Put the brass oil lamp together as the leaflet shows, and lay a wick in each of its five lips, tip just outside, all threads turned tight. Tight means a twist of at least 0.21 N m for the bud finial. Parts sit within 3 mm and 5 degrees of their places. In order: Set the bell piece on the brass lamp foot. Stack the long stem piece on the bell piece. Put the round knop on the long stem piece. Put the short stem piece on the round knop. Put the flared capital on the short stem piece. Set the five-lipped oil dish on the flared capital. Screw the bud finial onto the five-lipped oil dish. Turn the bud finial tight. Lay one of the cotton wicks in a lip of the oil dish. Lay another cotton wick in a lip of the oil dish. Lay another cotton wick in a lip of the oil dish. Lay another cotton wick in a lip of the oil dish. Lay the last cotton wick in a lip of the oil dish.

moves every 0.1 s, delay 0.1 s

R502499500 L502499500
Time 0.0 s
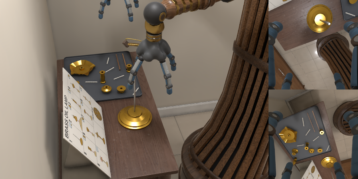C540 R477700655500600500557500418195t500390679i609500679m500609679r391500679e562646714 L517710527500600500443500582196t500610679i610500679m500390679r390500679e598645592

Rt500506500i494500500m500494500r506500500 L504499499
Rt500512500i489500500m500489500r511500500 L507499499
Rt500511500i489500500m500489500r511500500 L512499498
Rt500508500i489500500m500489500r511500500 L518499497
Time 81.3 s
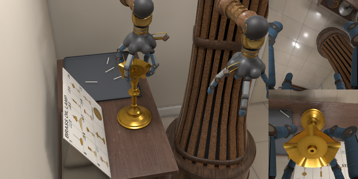C540 R502711541493600499449495414124t500433678i550499677m503576679r418496679e492660643 L600710501500600500401500514196t500610679i610500679m500390679r390500679e598651604

R501506501e490492500
R502510501e495496501
R502513501
R502512501
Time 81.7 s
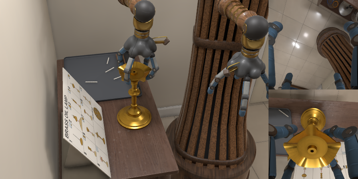C540 R501716541491600499448494414123t500433678i549499677m503575679r419496679e488657643 L600710501500600500401500514196t500610679i610500679m500390679r390500679e598651604

R502509501
hold
R502499501
hold
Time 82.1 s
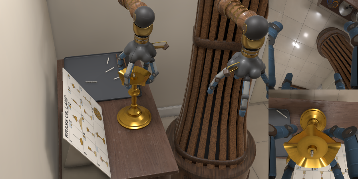C540 R501721541491600499449495414123t500433678i549499677m503575679r419496679e489658644 L600710501500600500401500514196t500610679i610500679m500390679r390500679e598651604

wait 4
R501499501
hold
R502498501
hold
Ri494501498r513504500
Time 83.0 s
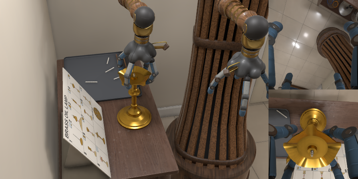C540 R501721541491600499449495414123t500433678i548499677m503575679r419496679e489658644 L600710501500600500401500514196t500610679i610500679m500390679r390500679e598651604

R502497501t500494501i505501501m497499501r507504501
Rt500483501i528501503m497510500r497504500
R502497501t500477501i542501502m497517500r489504500
Rt500482499i537500500m498516499r488503499
R501498501
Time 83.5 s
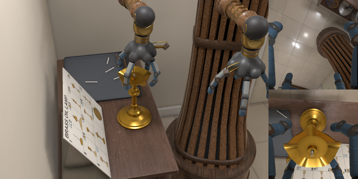C540 R502721541491600499449494414147t500417680i572500681m501584680r415499679e489658644 L600710501500600500401500514196t500610679i610500679m500390679r390500679e598651604

Rm500503499r497500499
Rt500499500
hold
hold
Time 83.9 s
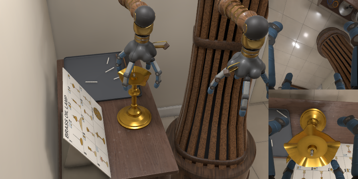C540 R502720541491600499449494414166t500407679i592500679m500593679r407500678e489658644 L600710501500600500401500514196t500610679i610500679m500390679r390500679e598651604

hold
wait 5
R501497501
R501491501
R502485501
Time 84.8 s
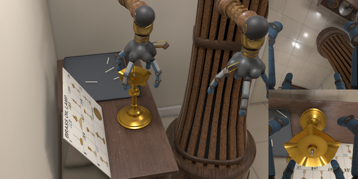C540 R501720541491600499449494414166t500407679i592500679m500593679r407500678e489658644 L600710501500600500401500514196t500610679i610500679m500390679r390500679e598651604

R502481501
R502480501e493495497
R501481501e485488496
R501484501e480484495
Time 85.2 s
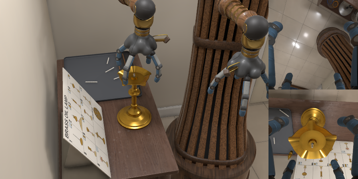C540 R502713541491600499448494415166t500407679i592500679m500593679r407500678e488657643 L600710501500600500401500514196t500610679i610500679m500390679r390500679e598651604

R501490501e486489497
hold
hold
hold
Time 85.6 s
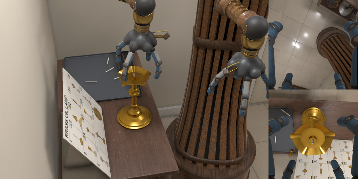C540 R501708541491600499449494414166t500407679i592500679m500593679r407500678e482652642 L599710501500600500401500514196t500610679i610500679m500390679r390500679e598651604

R502488504t500507500i495500500m500493500r507500500
R502477509t500512500i489500500m500488500r513500500
R500475519500500499500t500512500i488500500m500487500r513500500
R497480529500500498500i488500500m500487500r513500500
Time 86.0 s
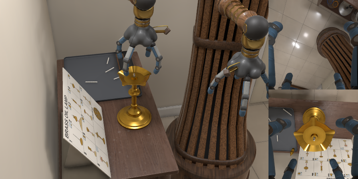C540 R502704542491600499449494414153t500414679i588500679m500587678r413500678e482652643 L600710501500600500401500514196t500610679i610500679m500390679r390500679e598651604

R491491542t500504500i488500500m500487500r513500500e502484544
R484504552501500499500t500503500i488500500m500487500r513500500e506479558
R480513556t500506500i488500500m500488500r513500500e513477563
R480519555t500508500i488500500m500488500r512500500e518476561
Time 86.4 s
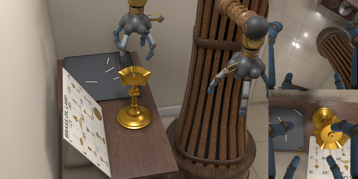C540 R496701563493600499449495414127t500422679i571500679m500569678r431500678e483645662 L600710501500600500401500514196t500610679i610500679m500390679r390500679e598651604

R479522553500500499500t500510500i488500500m500488500r512500500e522475557
R478524551t500511500i488500500m500488500r511500500e523475551
R475525548501500499500t500512500i488500500m500488500r511500500e522478541
R471526543t500512500i488500500m500489500r511500500e534498531
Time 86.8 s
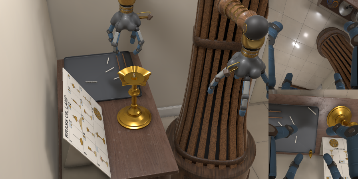C540 R485711585494600499449496414100t500435679i557500679m500555679r445500678e493634688 L600710501500600500401500514196t500610679i610500679m500390679r390500679e598651604

R464528535t500512500i488500500m500489500r511500500e548525516
R458530527t500512500i488500500m500489500r511500500e550543499
R454528513500500499500t500512500i487500500m500489500r511500500e528540482
R453526499t500512500i494500500m500494500r510500500e497524474
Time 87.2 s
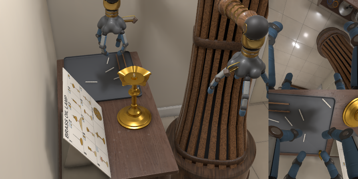C540 R470723598495600499449497414075t500449679i544500679m500543679r457500679e511642696 L600710501500600500401500514196t500610679i610500679m500390679r390500679e598651604

R451523486501500500500t500512500i494500500m500495500r504500500
R450521476t500502500i497500499m500498500
R451518469t500507497i485500494m500486495r512500495
R453516466500501500500t500503500i498500500m500498500r502500500
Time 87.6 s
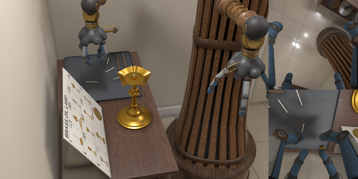C540 R446735592498600499449499414054t500461679i535500679m500535679r465500678e504649682 L599710501500600500401500514196t500610679i610500679m500390679r390500679e598651604

R454515464t500506499i494500498m500494498r506500498
R455516463500500501500t500497502i505500503m500505503r495500503
R461515468t500499500i503500501m500503501r497500501
R469514474499500501500t500506498i493500497m500492497r508500497
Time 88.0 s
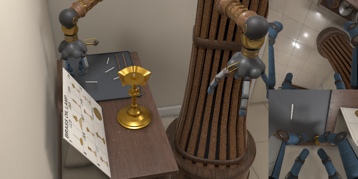C540 R425743577500600500448500414047t500464678i530500678m500531678r469500678e488650662 L600710501500600500401500514196t500610679i610500679m500390679r390500679e598651604

R481516484t500502501i502500501m500502501r498500501
R493518492t500503499i495500498m500495498r505500498
R501513497t500498501i506500502m500506502r494500502
hold
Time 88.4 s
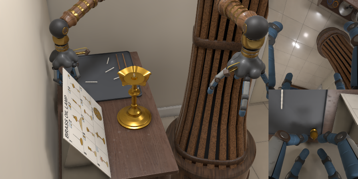C540 R417751571500600500448500414041t500468678i528500677m500529677r471500677e482649649 L600710501500600500401500514196t500610679i610500679m500390679r390500679e598651604

R502499500500500501500i505500502
hold
hold
hold
